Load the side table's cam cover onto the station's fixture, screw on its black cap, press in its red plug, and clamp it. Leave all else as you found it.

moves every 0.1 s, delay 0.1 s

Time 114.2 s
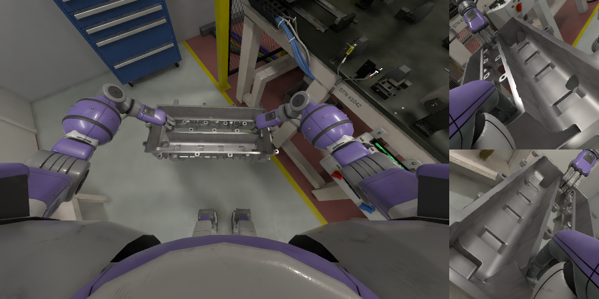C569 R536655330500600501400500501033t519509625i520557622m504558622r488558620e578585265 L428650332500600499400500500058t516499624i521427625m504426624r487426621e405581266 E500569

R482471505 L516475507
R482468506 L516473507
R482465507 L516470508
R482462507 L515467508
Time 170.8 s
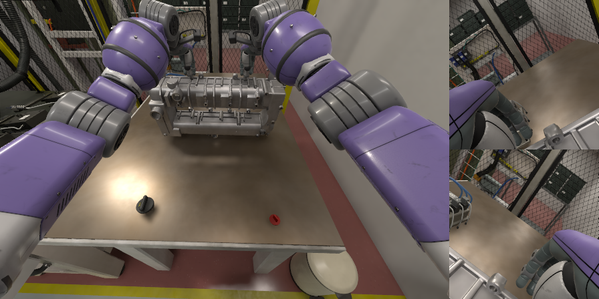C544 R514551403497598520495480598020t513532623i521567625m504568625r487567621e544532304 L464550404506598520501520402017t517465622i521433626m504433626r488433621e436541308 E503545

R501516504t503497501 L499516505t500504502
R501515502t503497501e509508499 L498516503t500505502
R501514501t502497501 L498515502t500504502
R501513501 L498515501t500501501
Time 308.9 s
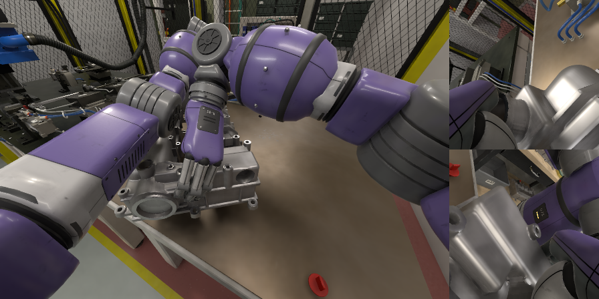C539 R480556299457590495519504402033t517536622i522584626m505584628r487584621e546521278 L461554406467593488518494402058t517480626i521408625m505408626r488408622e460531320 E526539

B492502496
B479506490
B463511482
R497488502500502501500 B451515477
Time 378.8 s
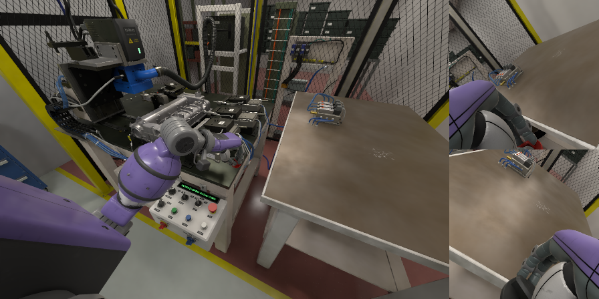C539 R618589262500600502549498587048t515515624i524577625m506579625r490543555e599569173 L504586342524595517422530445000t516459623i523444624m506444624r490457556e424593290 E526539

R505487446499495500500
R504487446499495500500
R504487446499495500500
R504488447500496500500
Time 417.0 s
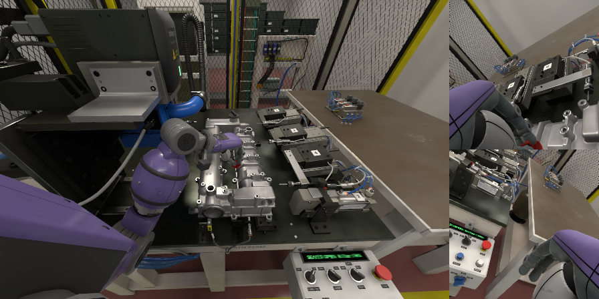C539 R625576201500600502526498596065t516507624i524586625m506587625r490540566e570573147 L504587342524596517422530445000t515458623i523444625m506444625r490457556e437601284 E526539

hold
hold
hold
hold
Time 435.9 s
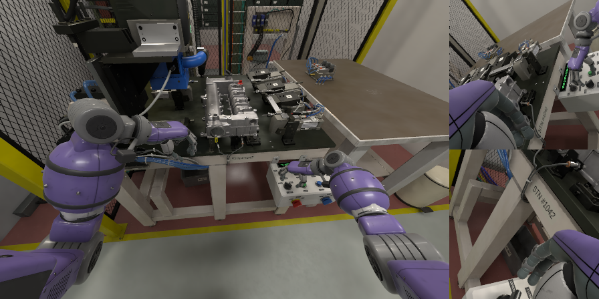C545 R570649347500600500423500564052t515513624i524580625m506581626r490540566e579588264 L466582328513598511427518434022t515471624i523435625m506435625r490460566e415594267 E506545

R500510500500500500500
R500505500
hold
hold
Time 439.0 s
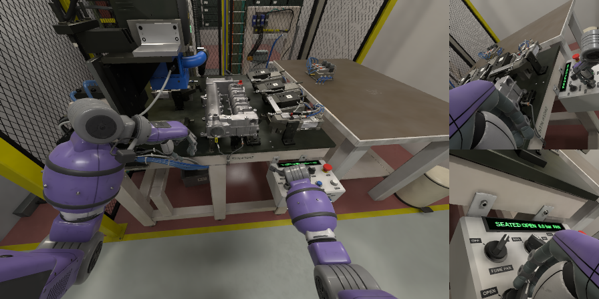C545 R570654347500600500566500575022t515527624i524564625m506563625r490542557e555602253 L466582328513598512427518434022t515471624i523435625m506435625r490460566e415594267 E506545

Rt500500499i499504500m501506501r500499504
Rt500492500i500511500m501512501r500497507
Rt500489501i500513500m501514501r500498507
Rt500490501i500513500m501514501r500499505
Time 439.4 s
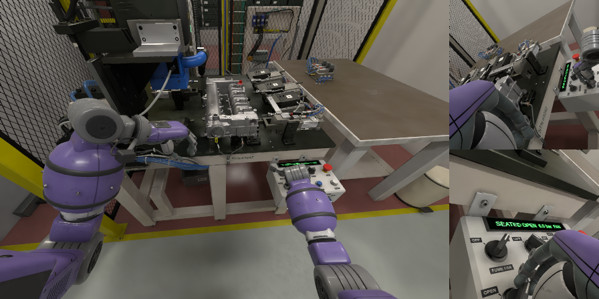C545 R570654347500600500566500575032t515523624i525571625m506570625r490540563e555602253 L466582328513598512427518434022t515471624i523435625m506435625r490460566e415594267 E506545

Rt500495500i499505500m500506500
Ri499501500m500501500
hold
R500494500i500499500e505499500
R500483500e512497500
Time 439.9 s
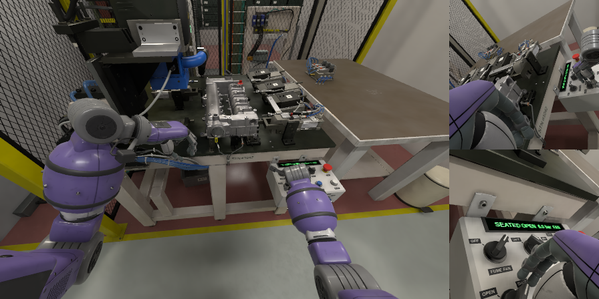C545 R570654347500600500566500575047t515516624i524578625m506578625r490540566e555602253 L466582328513598511427518434022t515471624i523435625m506435625r490460566e415594267 E506545

R501472497e519496499
R503466492e519498495
R506465484e516501490
R509466476
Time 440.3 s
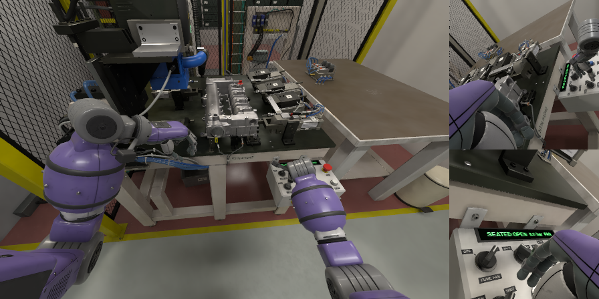C545 R571643346500600500566499575047t515516624i524578625m506578625r490540566e561601252 L466582328513598511427518434022t515471624i523435625m506435625r490460566e415594267 E506545

R511469472
R511475474
R509481478
R508485482
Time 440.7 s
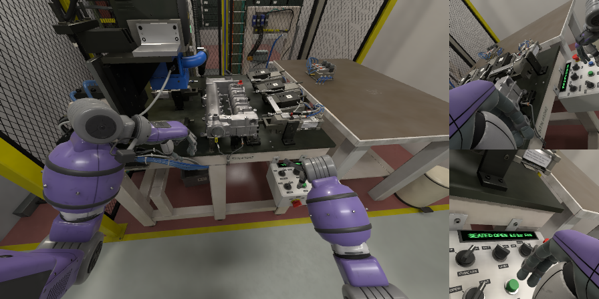C545 R574630336500600501566499575047t515516624i524578625m506578625r490540566e567602244 L466582328513598512427518434022t515471624i523435625m506435625r490460566e415594267 E506545

R505490489
R502495495
hold
hold
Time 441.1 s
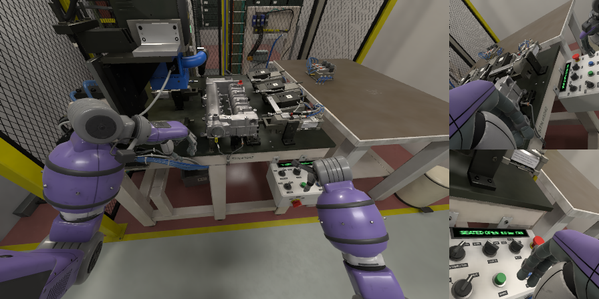C545 R577626331500600500566500575047t515516624i524578625m506578625r490540566e569602241 L466582328513598511427518434022t515471624i523435625m506435625r490460566e415594267 E506545

hold
hold
hold
hold
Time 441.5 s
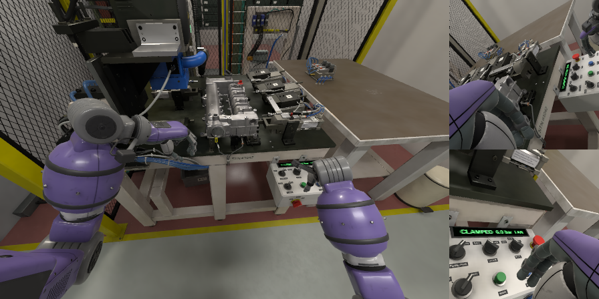C545 R577626330500600500566500575047t515516624i524578625m506578625r490540566e569602241 L466582327513598511427518434022t515471624i523435625m506435625r490460566e415594267 E506545

hold
hold
hold
hold
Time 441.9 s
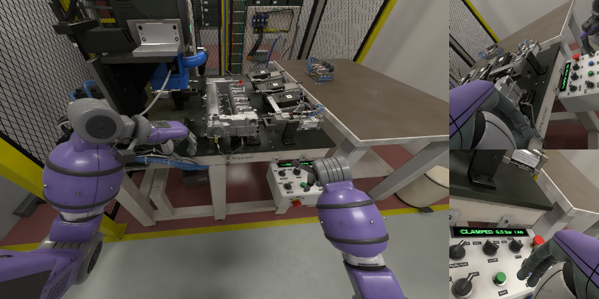C545 R577626330500600500566500575047t515516624i524578625m506578625r490540566e569602241 L466582327513598511427518434022t515471624i523435625m506435625r490460566e415594267 E506545

done
